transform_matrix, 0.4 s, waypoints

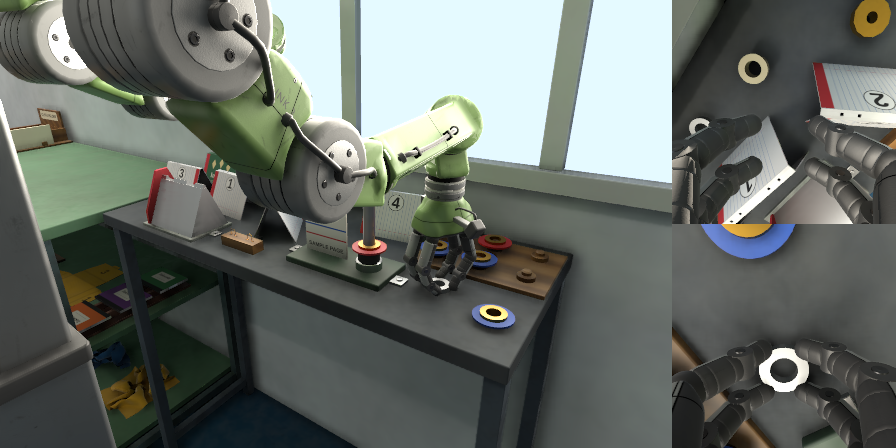R 444 -192 5, 0 0 -100, -90 44 0, 16, tips 18 -16 146, 18 16 146, -18 16 146, -18 -16 146. L 527 280 136, 0 0 -100, -76 -65 0, 34, tips 18 25 147, 18 -25 146, -18 -25 146, -18 25 146. Base. Camera -160 -495 384, 70 61 -38, 65 -76 -3
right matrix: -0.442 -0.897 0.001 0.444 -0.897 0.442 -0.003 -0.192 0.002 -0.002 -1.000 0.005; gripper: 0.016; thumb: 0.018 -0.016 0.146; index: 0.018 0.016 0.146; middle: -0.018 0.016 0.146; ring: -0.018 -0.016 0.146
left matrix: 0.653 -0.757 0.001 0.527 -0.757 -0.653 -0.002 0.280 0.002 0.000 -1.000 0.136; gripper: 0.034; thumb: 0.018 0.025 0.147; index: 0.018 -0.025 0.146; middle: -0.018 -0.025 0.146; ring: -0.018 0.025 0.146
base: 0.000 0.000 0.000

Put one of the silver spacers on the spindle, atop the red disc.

right matrix: -0.443 -0.897 0.002 0.444 -0.897 0.443 -0.003 -0.192 0.002 -0.003 -1.000 0.016; gripper: 0.001; thumb: 0.018 -0.011 0.145; index: 0.018 0.009 0.145; middle: -0.018 0.009 0.144; ring: -0.018 -0.010 0.144
left gripper: 0.035; index: 0.018 -0.025 0.147; middle: -0.018 -0.025 0.147; ring: -0.018 0.025 0.147
